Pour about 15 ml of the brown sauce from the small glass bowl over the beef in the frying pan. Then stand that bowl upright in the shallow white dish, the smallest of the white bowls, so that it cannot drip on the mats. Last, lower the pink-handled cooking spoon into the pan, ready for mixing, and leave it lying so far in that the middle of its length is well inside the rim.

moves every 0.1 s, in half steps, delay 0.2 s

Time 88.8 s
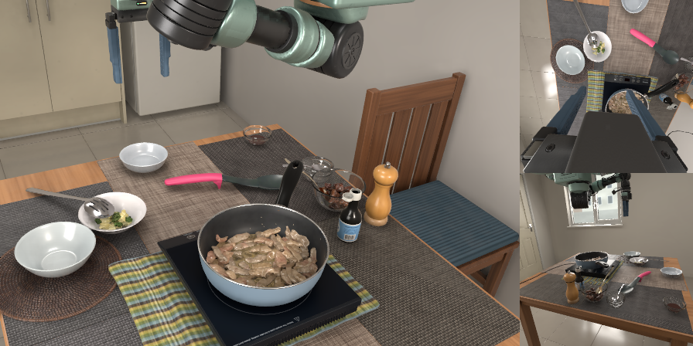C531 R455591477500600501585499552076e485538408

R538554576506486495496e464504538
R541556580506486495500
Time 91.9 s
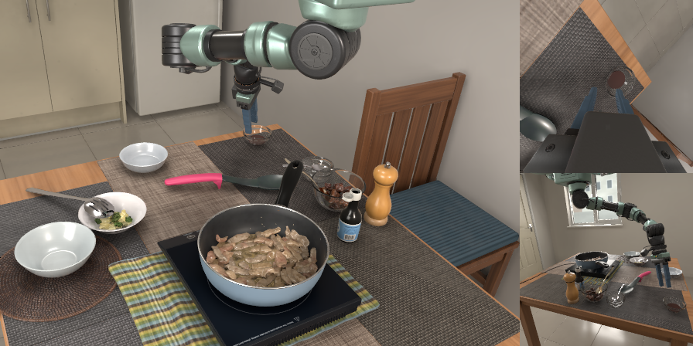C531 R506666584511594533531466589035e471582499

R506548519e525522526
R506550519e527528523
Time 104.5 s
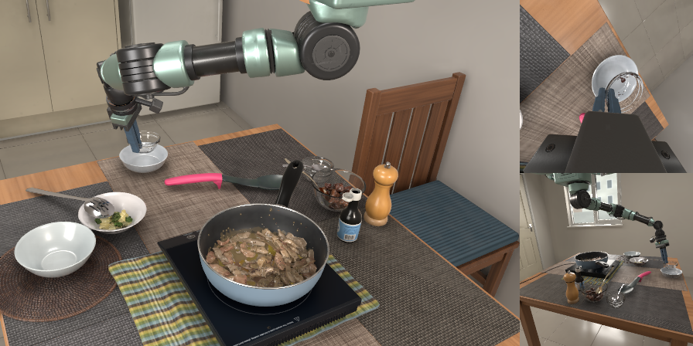C531 R434668546508594533523466591005e459580462

R497532510
R497538508
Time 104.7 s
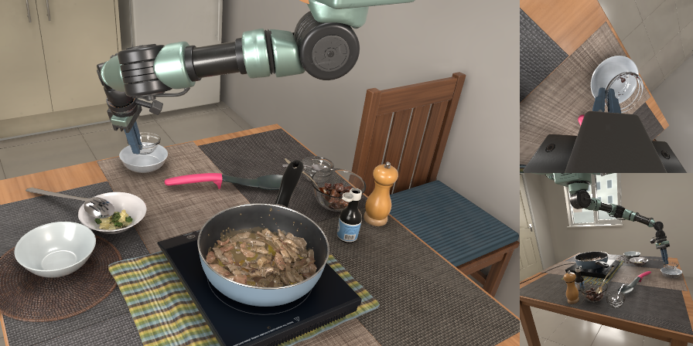C531 R434670547509594533523466591005e460582464

R499536506
R500528502
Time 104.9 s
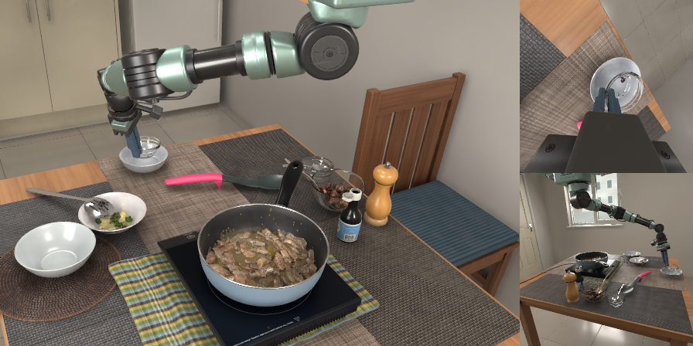C531 R434675548509594533523466591005e461585466

R500518500
R500512500
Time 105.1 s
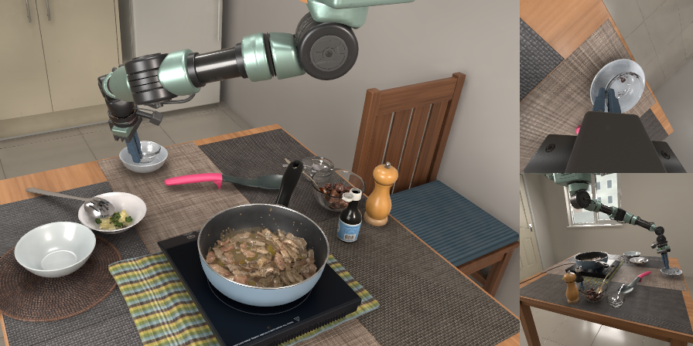C531 R434678548509594533523466591005e462587467

R500506500500500500510
R500506498500500500508
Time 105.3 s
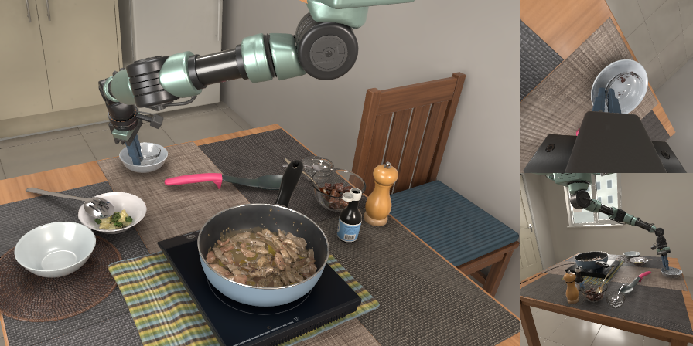C531 R434679548509594533523466591005e462588467

hold
hold
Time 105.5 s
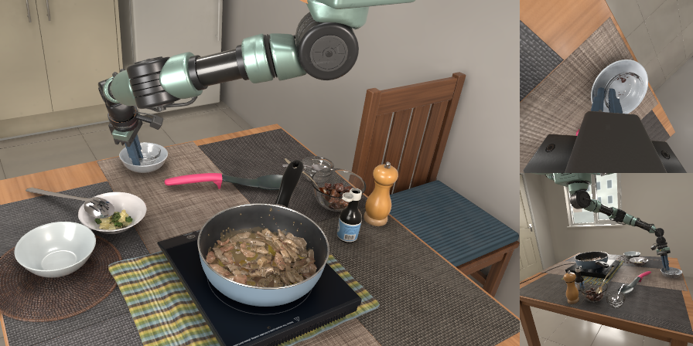C531 R434680548509594534523465591013e462588467

hold
hold
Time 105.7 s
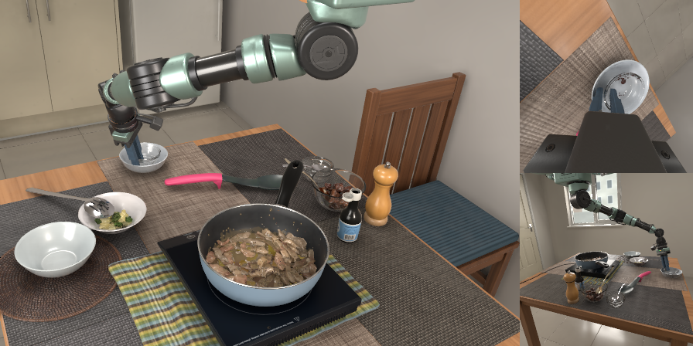C531 R434680548509594534523465591013e462589467

hold
R500492498
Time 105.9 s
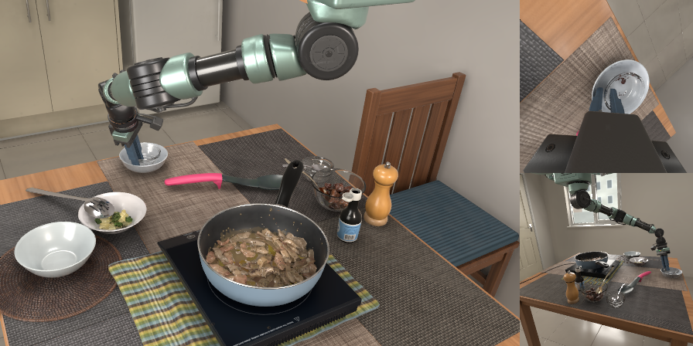C531 R434680548509594533523465591013e462588467

R499482494
R501470488498500500500e490474485
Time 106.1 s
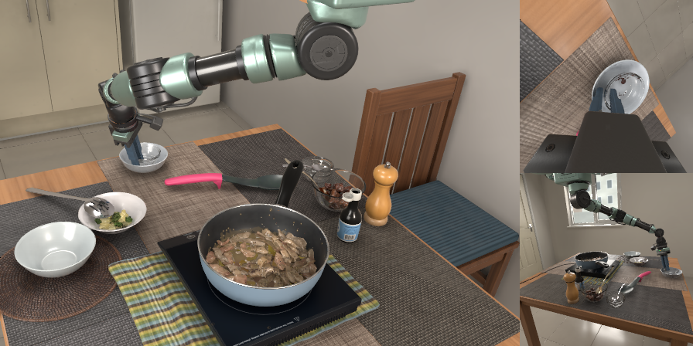C531 R434679548509594533523465591013e462588467

R508460483496498498508e488464479
R526458481493494495500e489464473
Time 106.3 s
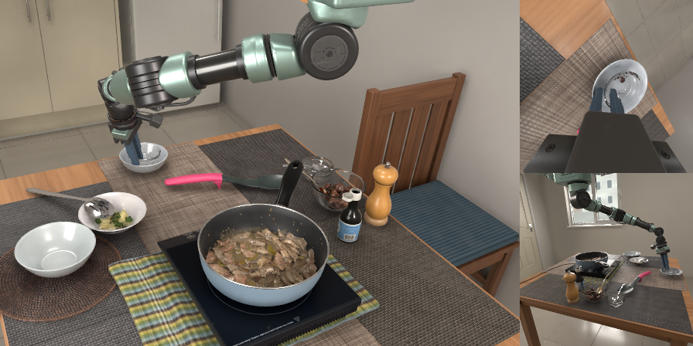C531 R434676547508594533523466591013e461586465

R548462479491490493514e489462473
R568472479485486490500e492462483
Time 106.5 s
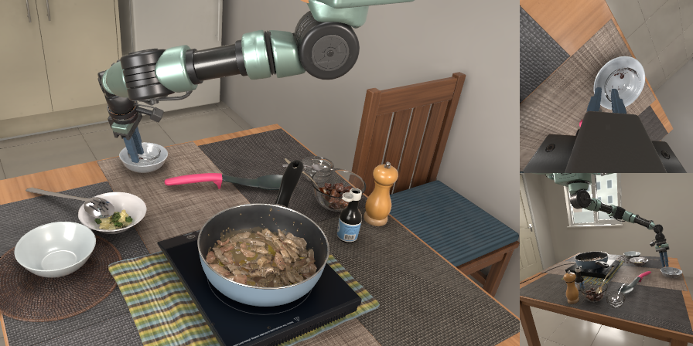C531 R436671545509595531521468592021e460581462

R586482479481484488509e494468497
R597490482480482486500e496474500
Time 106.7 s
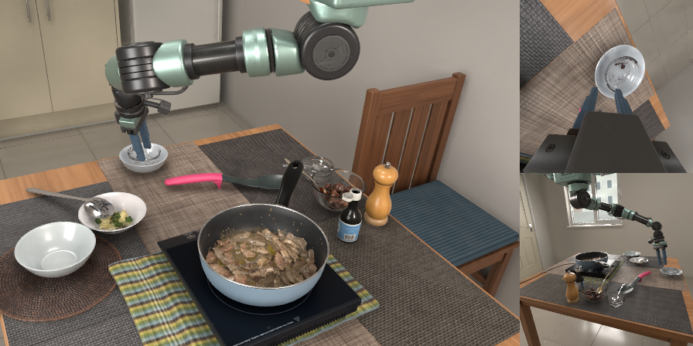C531 R444668542511596527515472595032e459577460

R599494482480480486506e497478508
R598498480478480486500e498482516
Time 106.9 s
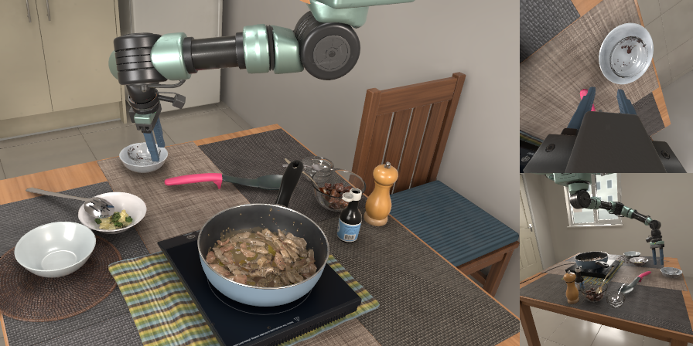C531 R454667540514597520507478597041e458574460

R598504480478480484504e500494518
R589506483482482486500e500496522
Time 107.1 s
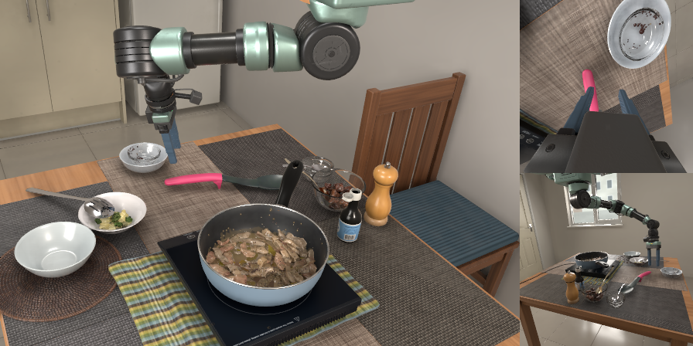C531 R465666538517597514499486599047e458572461

R575506486485486490500e500498520
R553504490489490493500
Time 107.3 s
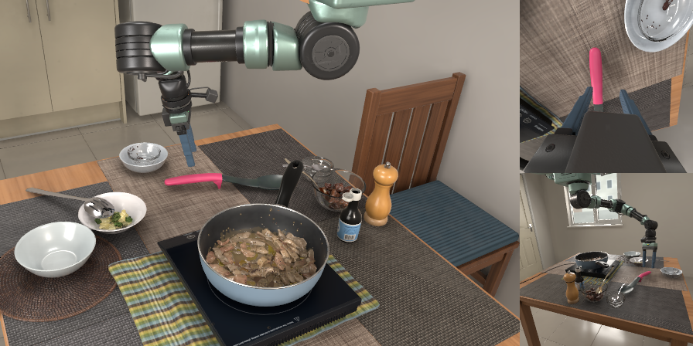C531 R475667536522597508491493599051e458571464

R533502492493494495500
R516502496496496496500
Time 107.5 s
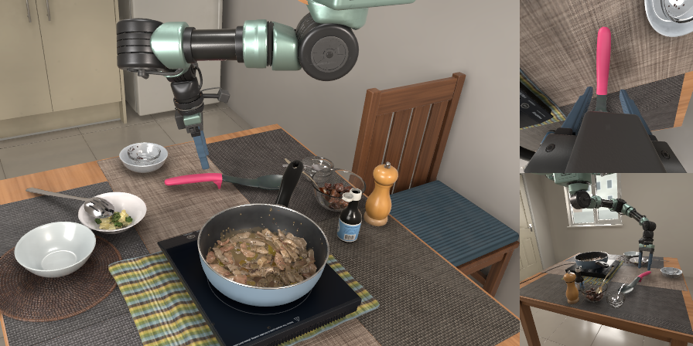C531 R481668535524597505487498599051e458571465

hold
hold
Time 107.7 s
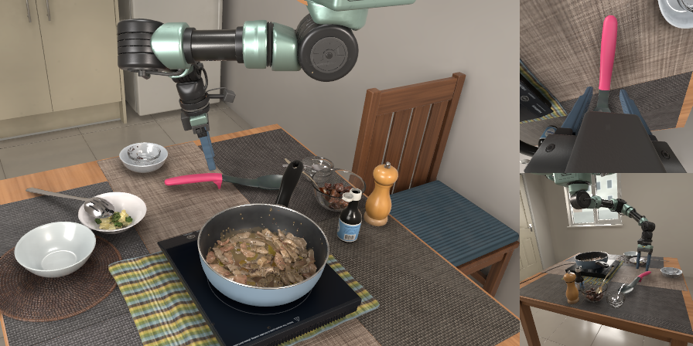C531 R483668535525597504485500599051e458572466

hold
hold
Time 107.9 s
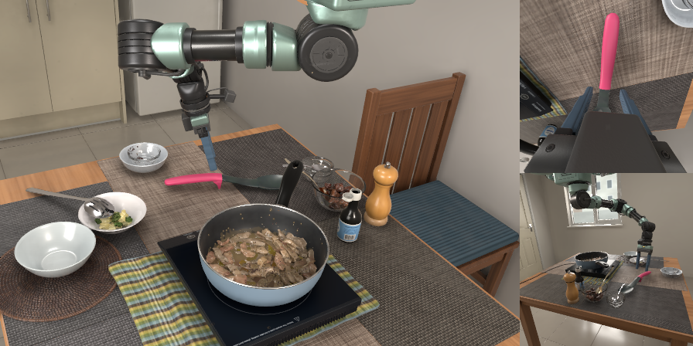C531 R483668535525597503485500599051e458572466

hold
hold
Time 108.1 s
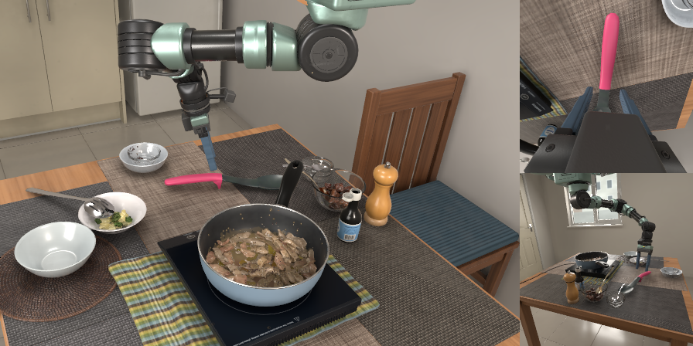C531 R483668535525597504485500599051e458572466

hold
hold
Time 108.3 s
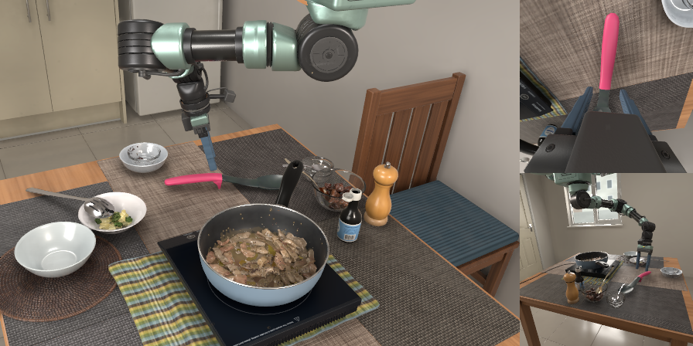C531 R483668535525597504485500599051e458572466

R502510500
R506522499500502500500
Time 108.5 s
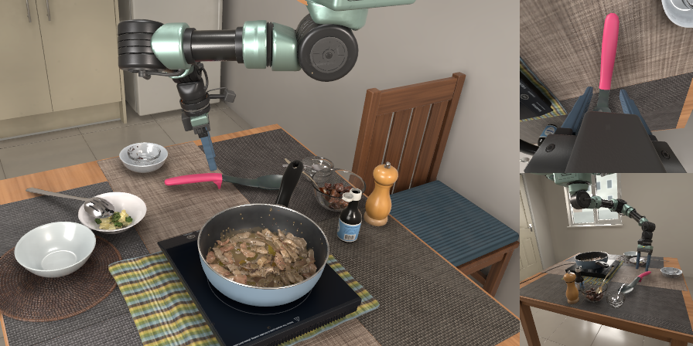C531 R483668535525597504485500599051e458572466

R510538497
R512548499
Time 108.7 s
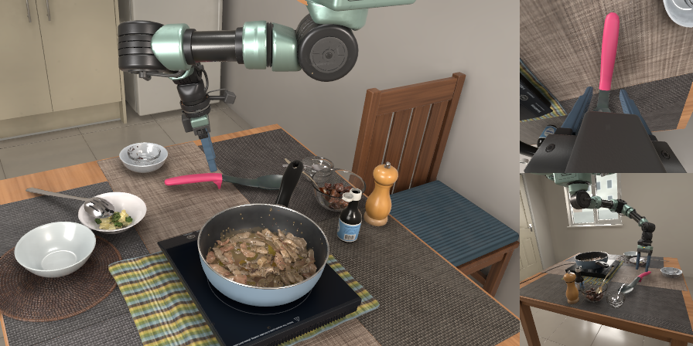C531 R484669535526597503485500599051e458572466

R512548501
R510542501
